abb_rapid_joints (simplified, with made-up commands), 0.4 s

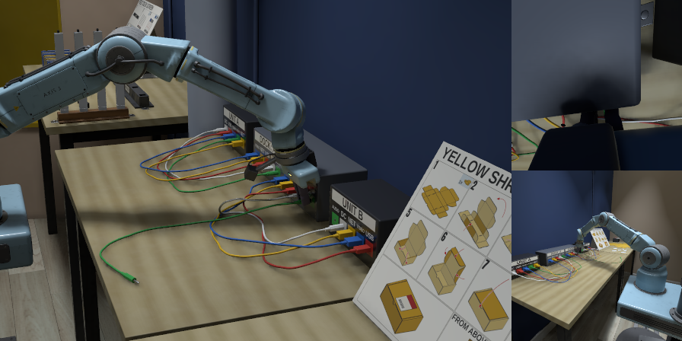R joints 24 57 3 60 -11 58 -40, 726 -259 49, 26 0 -97, 0 -100 0, 8. Torso joints 407. Base. Camera 125 -1620 608, 32 89 -32, 94 -34 0
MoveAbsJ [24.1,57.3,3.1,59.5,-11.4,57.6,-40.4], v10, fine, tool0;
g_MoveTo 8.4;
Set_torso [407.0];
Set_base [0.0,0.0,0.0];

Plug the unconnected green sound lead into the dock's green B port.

MoveAbsJ [23.6,59.2,2.9,55.8,-11.9,59.3,-40.6], v40, fine, tool0;
g_MoveTo 0.0;
Set_base [0.1,0.1,0.0];
